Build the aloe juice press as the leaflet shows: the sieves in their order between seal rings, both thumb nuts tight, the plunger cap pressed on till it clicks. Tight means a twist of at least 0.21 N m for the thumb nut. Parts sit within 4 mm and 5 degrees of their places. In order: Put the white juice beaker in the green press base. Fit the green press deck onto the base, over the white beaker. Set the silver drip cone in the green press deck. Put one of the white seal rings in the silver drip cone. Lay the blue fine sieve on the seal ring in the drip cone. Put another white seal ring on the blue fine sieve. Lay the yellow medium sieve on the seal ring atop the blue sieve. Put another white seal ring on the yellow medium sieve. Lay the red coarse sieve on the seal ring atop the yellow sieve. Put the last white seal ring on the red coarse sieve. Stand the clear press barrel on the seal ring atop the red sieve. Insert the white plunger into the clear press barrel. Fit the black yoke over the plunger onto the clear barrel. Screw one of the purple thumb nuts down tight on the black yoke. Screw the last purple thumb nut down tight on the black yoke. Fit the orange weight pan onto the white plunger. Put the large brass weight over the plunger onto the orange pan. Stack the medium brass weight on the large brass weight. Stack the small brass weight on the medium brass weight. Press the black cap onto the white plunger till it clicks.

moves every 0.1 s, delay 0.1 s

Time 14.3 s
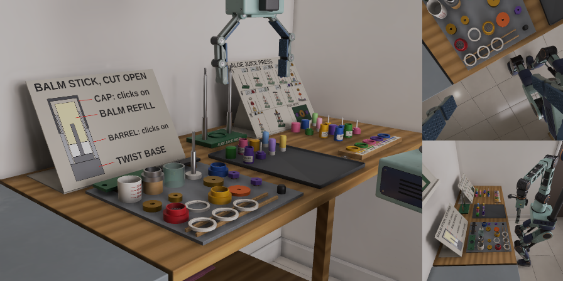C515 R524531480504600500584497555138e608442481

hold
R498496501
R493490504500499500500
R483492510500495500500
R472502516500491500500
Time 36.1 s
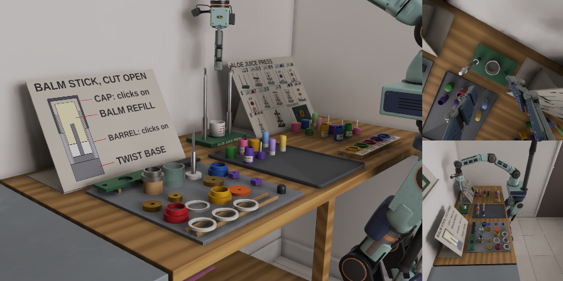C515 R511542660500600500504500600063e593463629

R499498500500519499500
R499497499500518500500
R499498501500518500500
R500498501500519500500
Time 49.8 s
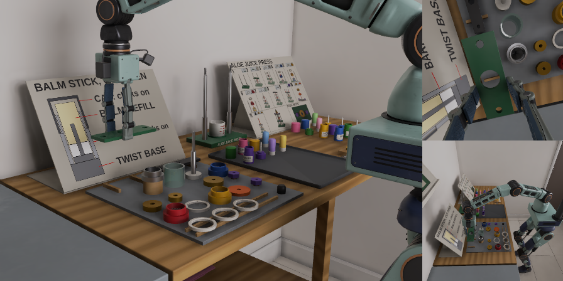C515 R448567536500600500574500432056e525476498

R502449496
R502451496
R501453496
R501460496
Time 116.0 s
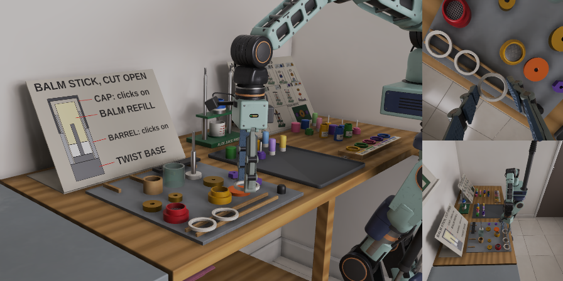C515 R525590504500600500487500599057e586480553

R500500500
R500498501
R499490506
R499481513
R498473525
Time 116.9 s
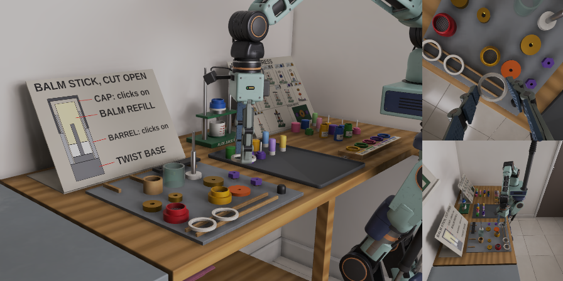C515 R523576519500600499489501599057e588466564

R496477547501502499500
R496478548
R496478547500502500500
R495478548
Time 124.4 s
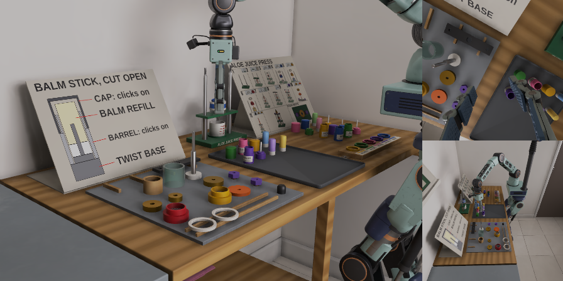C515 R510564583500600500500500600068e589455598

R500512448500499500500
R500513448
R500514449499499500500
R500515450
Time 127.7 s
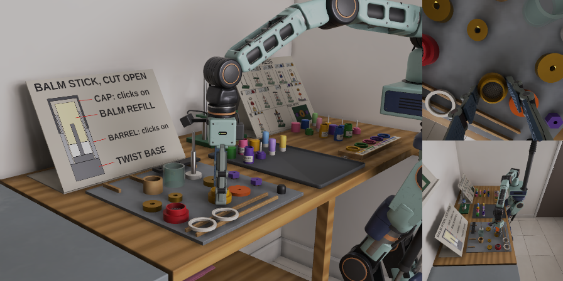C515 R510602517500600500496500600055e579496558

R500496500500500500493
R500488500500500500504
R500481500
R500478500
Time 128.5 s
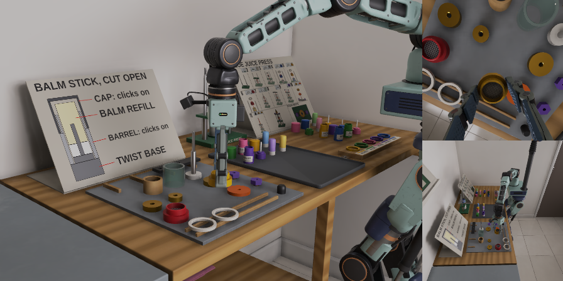C515 R510591517500600500496500600055e580489559

hold
hold
R500490505
R500480513
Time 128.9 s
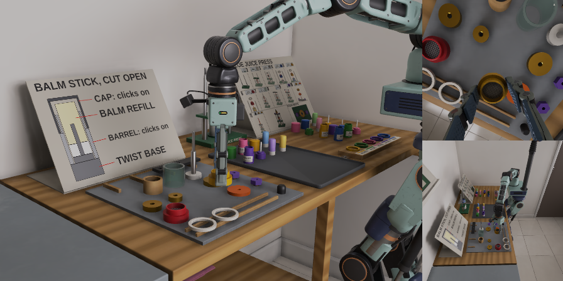C515 R510591517500600500496500600055e580489559

R500471525
R501469535
R500469541500501499500
R500471544
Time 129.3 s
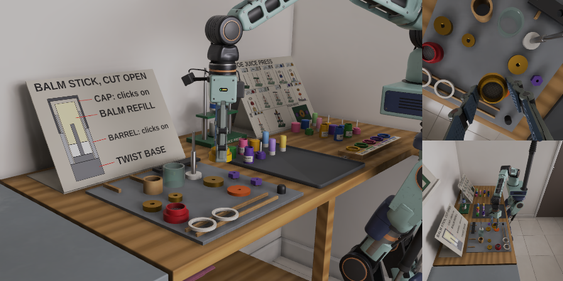C515 R510578529499600500496500600055e582476566

R500473545
R500474546501501500500
R500475547
R501476547500501499500
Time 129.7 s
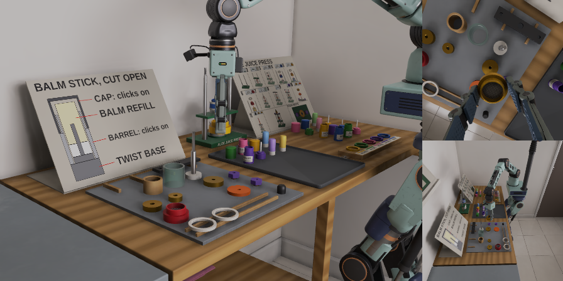C515 R510566549499600500497500600055e585463578

R500477548500501499500
R500478547
R500479547501501500500
R501480547
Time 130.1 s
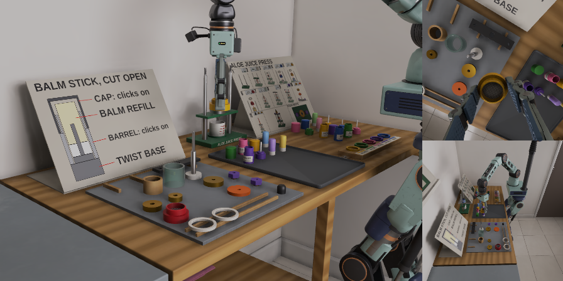C515 R510556570500600499499501600055e590455589

R500479548500501499500
R500480548500501499500
R500481549500501500500
R500482548500501500500
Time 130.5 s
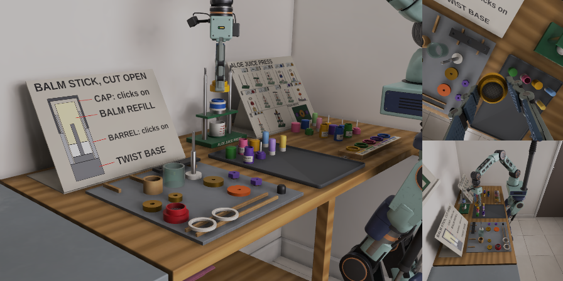C515 R510547592500600499500501600055e593450599

R500482550501501500500
R500484550501501500500
R500484550
R500485551500501500500
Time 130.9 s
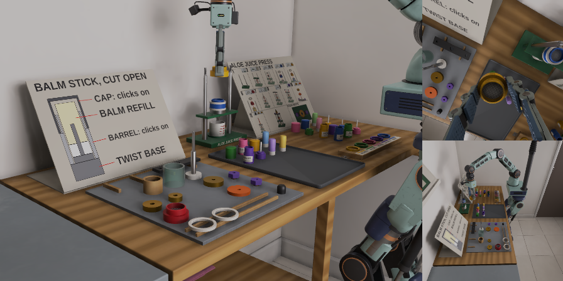C515 R511540613500600500502500600055e596449607

R500487551
R500489551501501500500
R500490552501502500500
R500494550
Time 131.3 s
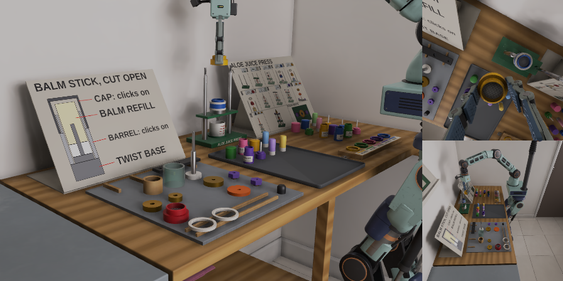C515 R511534636500600500503500600055e596451616

R500500550
R500507547
R500518534
R499529518
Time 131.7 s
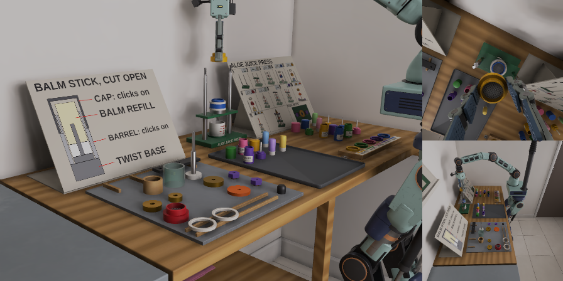C515 R511535657500600499504501600055e593459626

R499541508501501500500
R500548502
R500545500
R500538500
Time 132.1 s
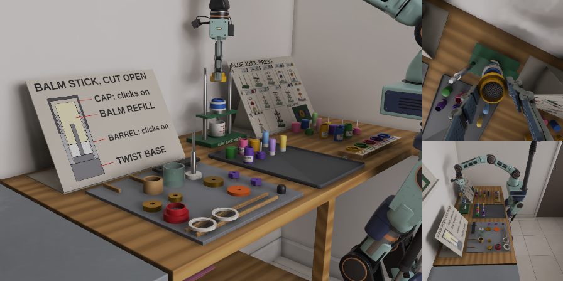C515 R511554660501600500505500600055e591465629

R499527500
R499517500
R500507499
hold
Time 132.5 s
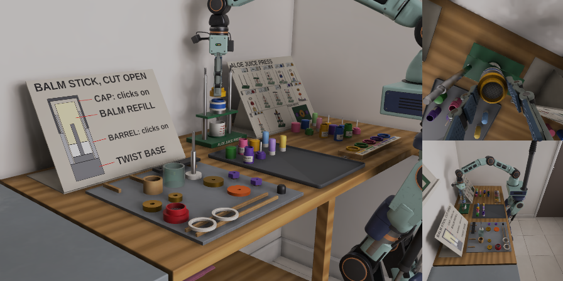C515 R511564660500600500505500600055e589469630

hold
hold
R500504500
R500507500
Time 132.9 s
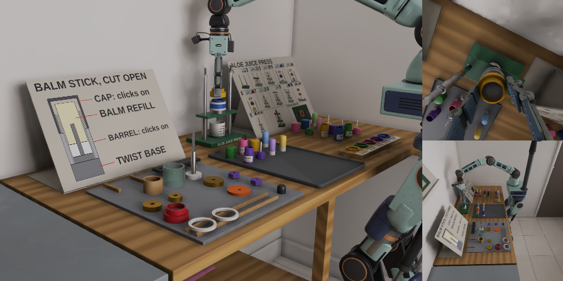C515 R511565660500600500505500600055e590469630

R500508500
R500506500
R500506500
R500505500
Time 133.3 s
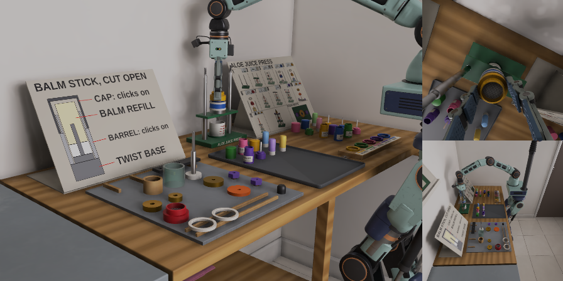C515 R511568660500600500505500600055e589470631

hold
hold
R500500500500500500514
R500500500500500500508
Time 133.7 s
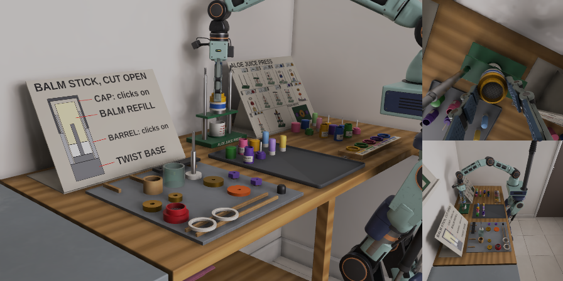C515 R511569660500600500505500600055e589471631

hold
hold
R500498500
R500488500
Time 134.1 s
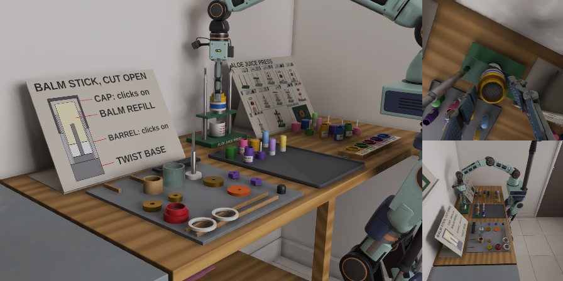C515 R511569660500600500505500600063e589471631

R500477499
R500471490
R500471479500499500500
R500478464
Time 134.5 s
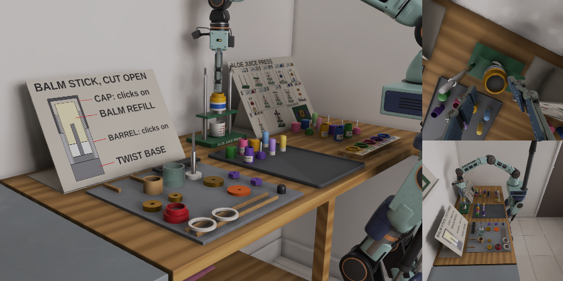C515 R511559657500600500505500600063e590466629

R500486453500499500507
R499494447
R499500447
R499504446500499499500
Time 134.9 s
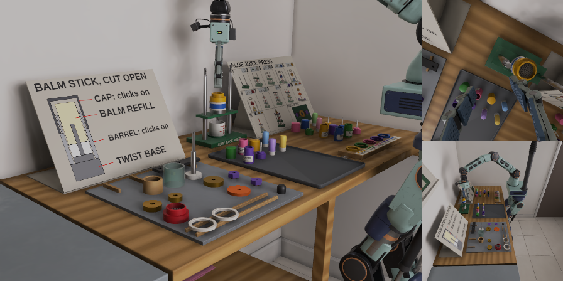C515 R510553637499600500503500600070e593457620

R499506447
R499508447499499500500
R500509447499499500500
R499510448
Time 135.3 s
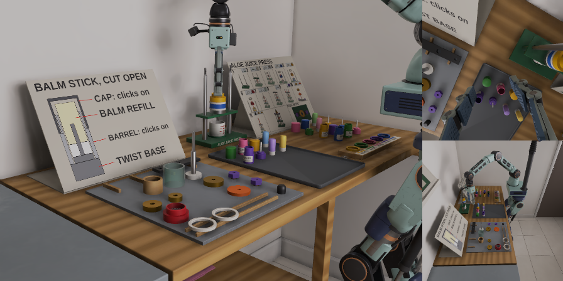C515 R510556613500600500502500600070e592454609

R499511448499499500500
R499513447
R500513449500499500500
R499514448500498500500
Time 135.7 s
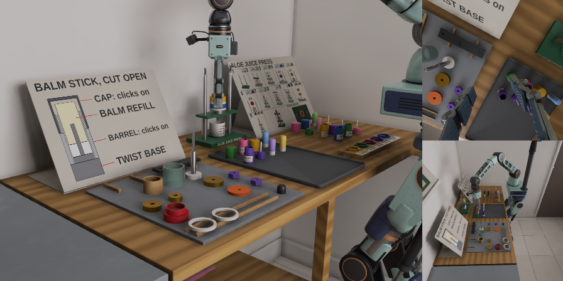C515 R510562590500600500501500600070e590455600

R499515448
R499516450
R499517450499499500500
R499518450
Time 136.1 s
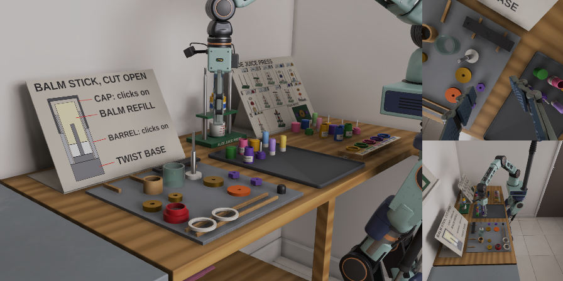C515 R509568567500600500499500600070e586459588

R500519449500499500500
R500520450
R499521451499499501500
R499523452499499501500
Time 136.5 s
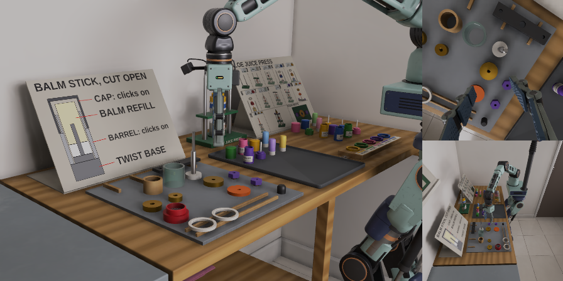C515 R509577545501600501498499600070e583468576

R499524455500499500500
R499526461
R499526468499499501500
R500521481
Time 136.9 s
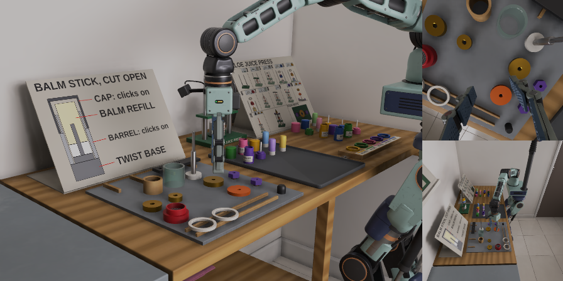C515 R508588526501600501496499600070e580483564

R500515490
R499508497
hold
hold
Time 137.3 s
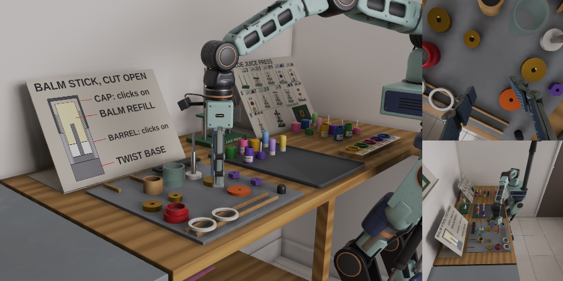C515 R508594522500600500496500600070e580489560

hold
B499501500
B494505500
B486512500
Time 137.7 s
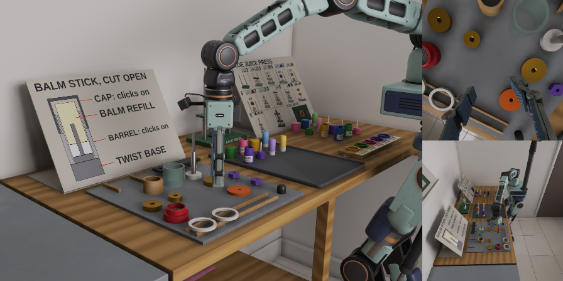C515 R508594522500600500496500600070e580489561

B477520499
B470526499
B467529499
B467530499
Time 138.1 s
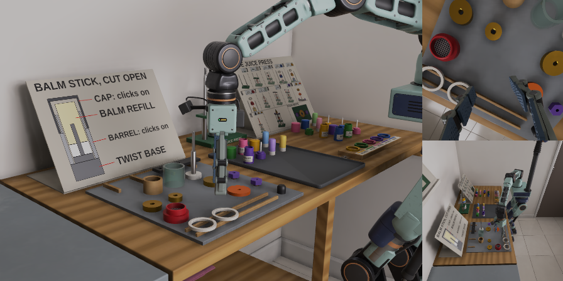C515 R510594508500600500496500600070e581489549

B470527499
B475521499
B484513500
hold
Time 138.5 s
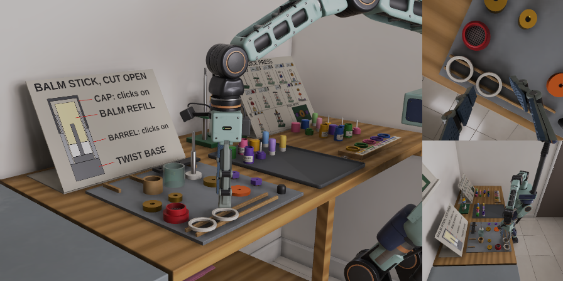C515 R512594492500600500496500600070e583489531

hold
R500500501
hold
hold
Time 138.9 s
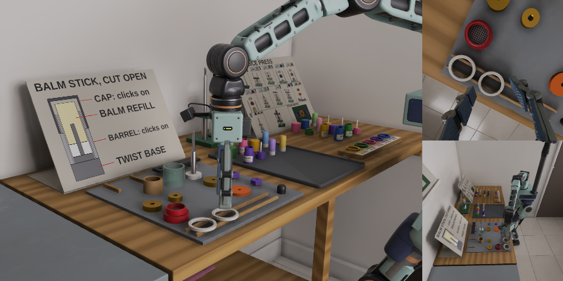C515 R512594491500600500496500600070e583489530

hold
R501505499
R502511498
R502514498
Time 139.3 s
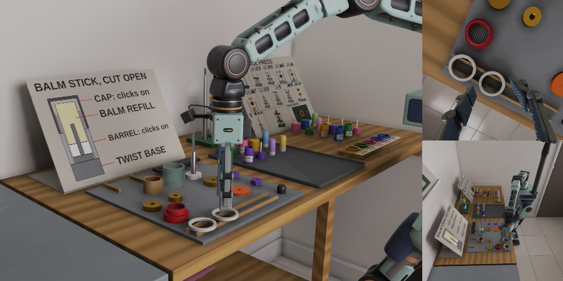C515 R512595491500600500496500600070e583489529

R501513499
R500511499
R500508500
R500504500
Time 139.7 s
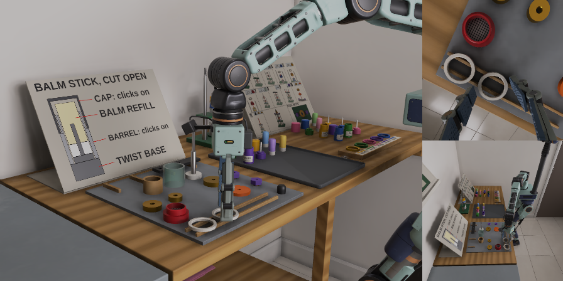C515 R512601490500600500496500600070e583493528

hold
R500500500500500500479
hold
hold
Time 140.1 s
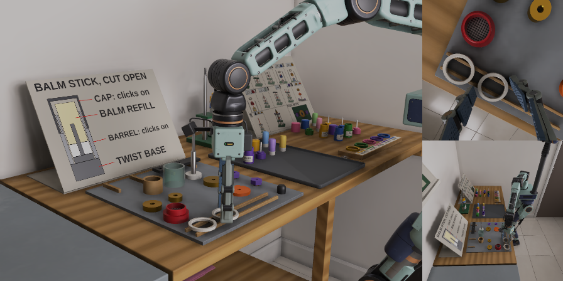C515 R512601490500600500496500600068e582493528

hold
hold
hold
R500499500500500500491
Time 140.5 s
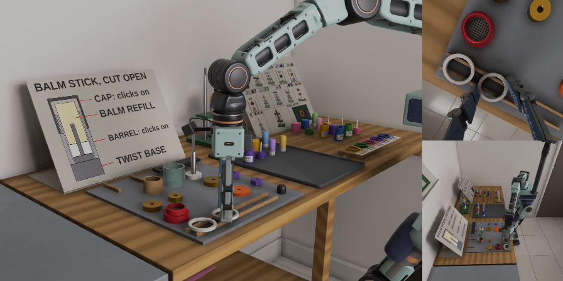C515 R512601490500600500496500600056e582493528

R500492500
R500484500
R500479500
R500479500
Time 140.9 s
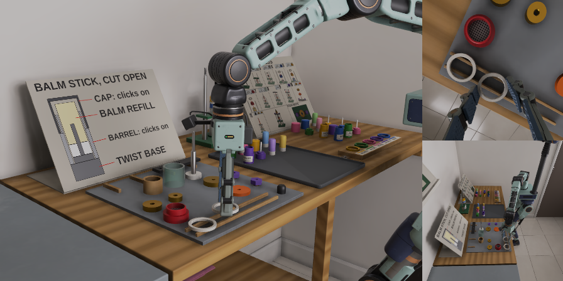C515 R512596490500600500496500600056e583491529

R500483500
R501489500
R500495500
hold
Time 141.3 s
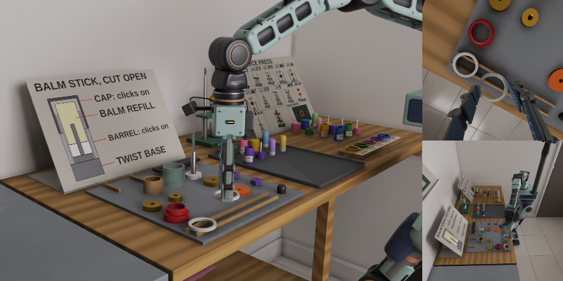C515 R513590490500600500496500600056e584486529

hold
hold
R500490505
R501479513
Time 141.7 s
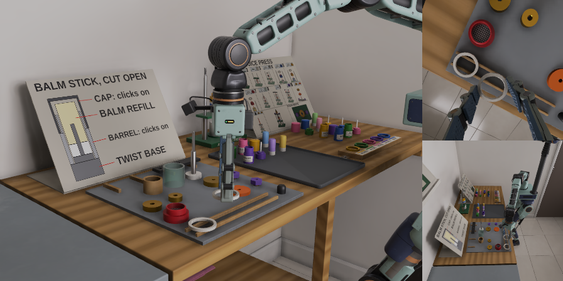C515 R513590490500600500496500600056e584486529

R500471525
R501470535500501499500
R500470542
R501471545
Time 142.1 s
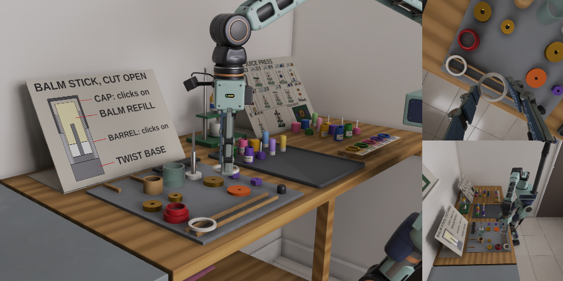C515 R513577503499600499497501600056e586474536

R501473546
R501474546501501500500
R500476546
R500477547501501499500
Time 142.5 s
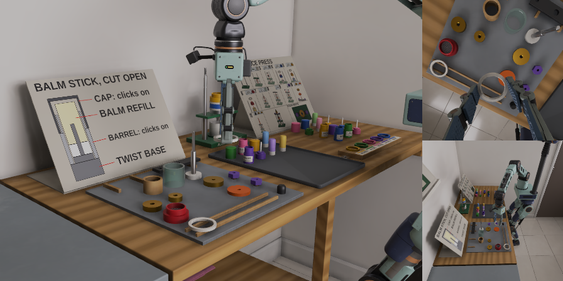C515 R513565523499600500498500600056e590462548

R500478548500501499500
R501478548500501500500
R501478547500501500500
R501479547
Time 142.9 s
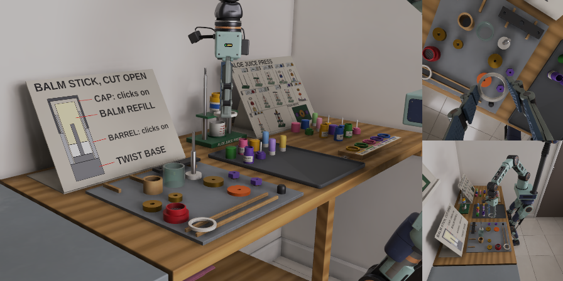C515 R513555544499600499499501600056e594454559

R500480548501501499500
R500480549501502500500
R500481548
R501482548500501500500
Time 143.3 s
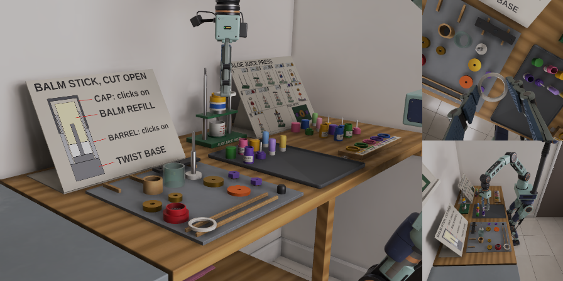C515 R514546565499600500501500600056e597450568

R500482550
R500483550500501499500
R501484550
R501485550501501500500
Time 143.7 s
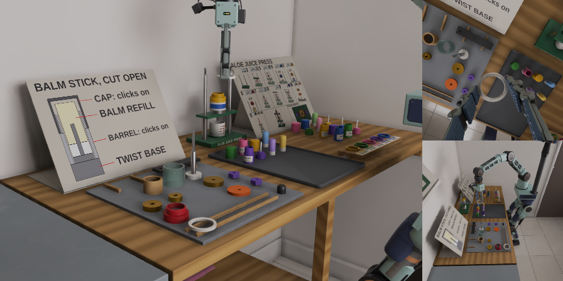C515 R514538587500600499502501600056e599449577

R501485550
R500487550500501500500
R500489550500501500500
R500491550501501500500
